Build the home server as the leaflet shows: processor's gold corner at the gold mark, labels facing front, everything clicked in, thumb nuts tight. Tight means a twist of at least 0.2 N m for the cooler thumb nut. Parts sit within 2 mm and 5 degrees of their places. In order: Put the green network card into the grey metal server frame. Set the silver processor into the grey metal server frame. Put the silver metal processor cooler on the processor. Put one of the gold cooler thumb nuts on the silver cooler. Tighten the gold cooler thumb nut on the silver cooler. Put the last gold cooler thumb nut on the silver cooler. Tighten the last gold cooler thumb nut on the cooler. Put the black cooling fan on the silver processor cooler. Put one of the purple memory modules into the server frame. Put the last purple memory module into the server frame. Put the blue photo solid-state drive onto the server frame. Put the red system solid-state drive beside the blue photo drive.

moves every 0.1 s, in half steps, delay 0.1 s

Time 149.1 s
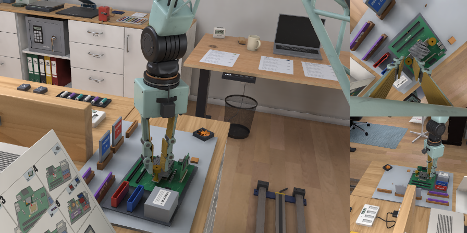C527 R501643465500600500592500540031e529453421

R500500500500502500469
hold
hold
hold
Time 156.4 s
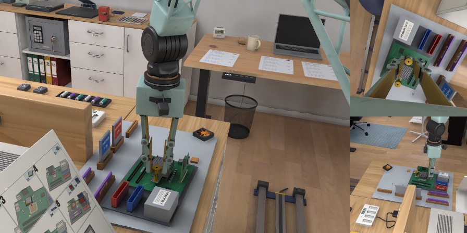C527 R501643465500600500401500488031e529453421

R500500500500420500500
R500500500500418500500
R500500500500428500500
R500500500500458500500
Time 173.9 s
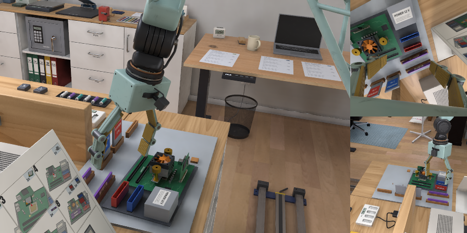C527 R476635459475597501433484427144e528448414

R479500488509474514500
R482502489510474511500
R482506491512474511500
R485508493513474508500
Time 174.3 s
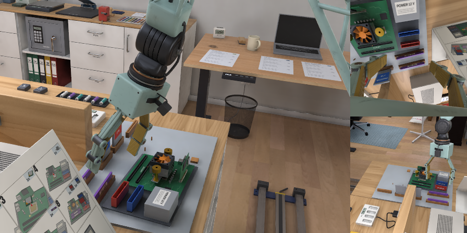C527 R472635456467595503450485415144e528448414

R487514494515474505500
R489516493516476503500
R490520497517476500500
R490530497515478499500
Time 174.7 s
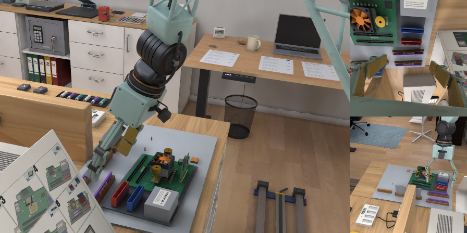C527 R469638455464593506467494406144e525450415

R489548498510484499500
R489550500506492500500
R494528502
hold
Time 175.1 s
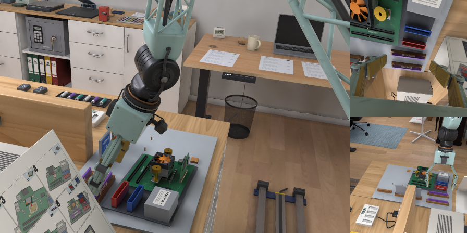C527 R467648455464593509476500403144e519457419

hold
hold
hold
hold
R498498501
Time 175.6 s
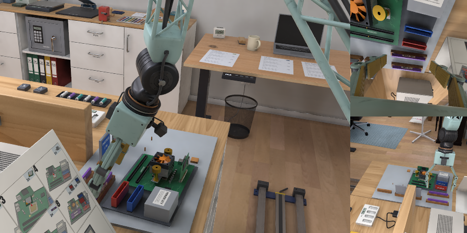C527 R467647455463593509476500403144e520456419

hold
hold
hold
R496518501
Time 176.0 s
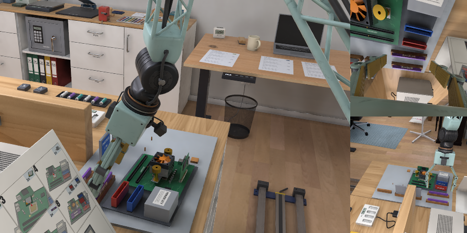C527 R467647455463593509476500403144e520456418

R494534502
R492540503
R496530501
R496516501500500500500
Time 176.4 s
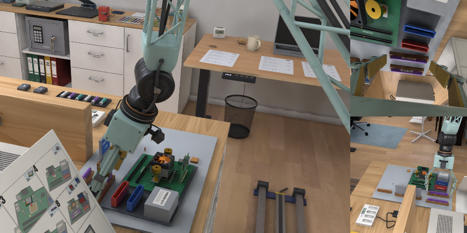C527 R466654455464593509476500403144e516462422

R498508501
hold
hold
hold
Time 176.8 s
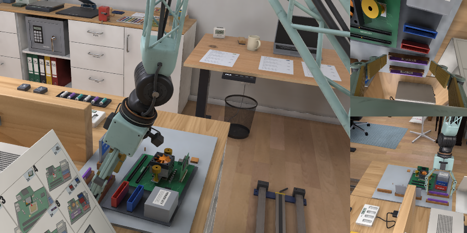C527 R466655455464593509476500403144e515463423

R500500500500500500460
R500500500500500500460
R500500500500500500460
R500500500500500500460
R500500500500500500460
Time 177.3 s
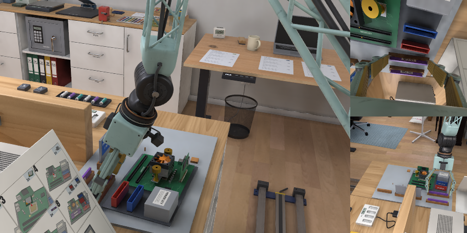C527 R466655455464593509476500403127e515463423

R500500500500500500490
R500502500500500500490
R500502500500500500490
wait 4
R500476500
R500450500498502501500
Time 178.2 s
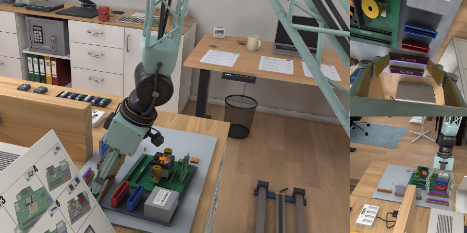C527 R466655455464593509476500403127e516461422

R503442501491514503500
R504456505484528508500
R505468507476538510500
R506472504474540509500
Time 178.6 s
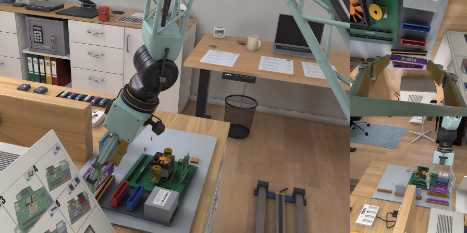C527 R466644456462592507463492408127e523454418

R506478504472542510500
R506480506471542508500
R507478508470542506500
R507482508470542504500
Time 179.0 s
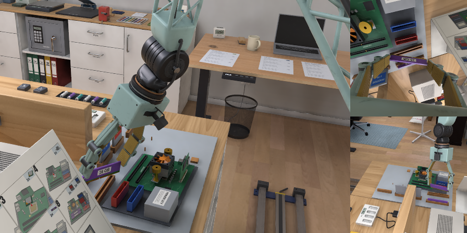C527 R467639457457590501437472427127e528453420

R507484508469542502500
R508486510468542500500
R510490509468542499500
R512494511469542496500
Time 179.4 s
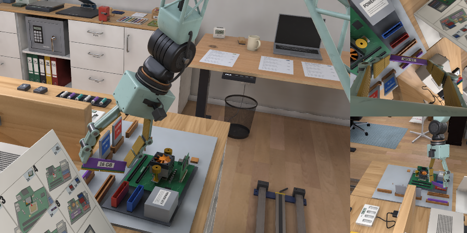C527 R469636459456590494419458458127e532452422

R511494513470542493500
R513496512470540492500
R514500516471540489500
R516504516470542487500
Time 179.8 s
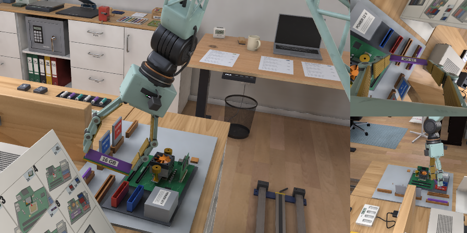C527 R472635461458590487410457494127e534454425

R515508518471542485500
R517508517473542482500
R517508517474542479500
R517508517477542476500
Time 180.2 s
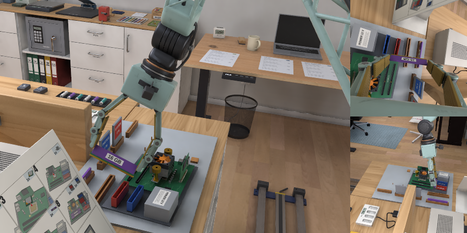C527 R475636465464591480410471531127e534458430

R517508517478542474500
R518508515479542471500
R517510517483542470500
R517510517487542469500
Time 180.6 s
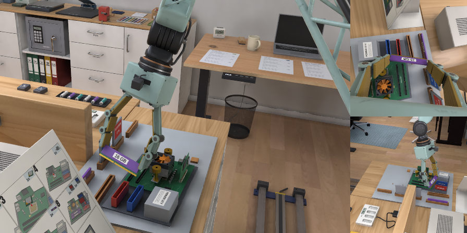C527 R479638469474593475421495561127e532461432

R517508517490542465500
R517508517494542464500
R515510518498544463500
R516508516499544462500
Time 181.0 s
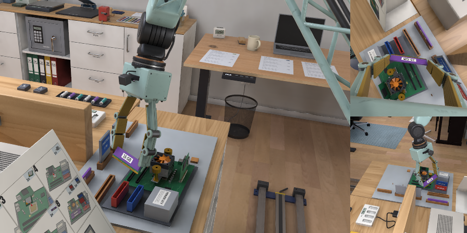C527 R483640472489596473445517582127e527465433

R517508517503544461500
R517508517507542459500
R516510516511542460500
R516508516514540461500
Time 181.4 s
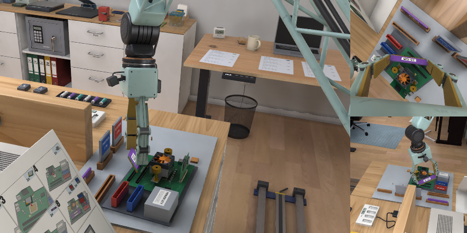C527 R487641476507597476481525595127e521469433

R516508516518540462500
R514508516520540461500
R513510512525538464500
R510514511523530469500
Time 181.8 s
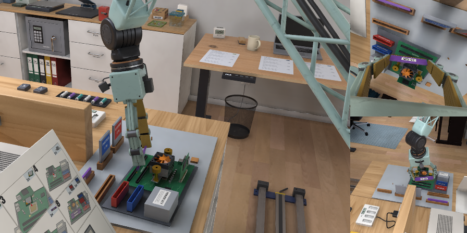C527 R490643480526595482516514598127e513474432

R509526507517520477500
R506530504511510488500
hold
R499502498502500499500
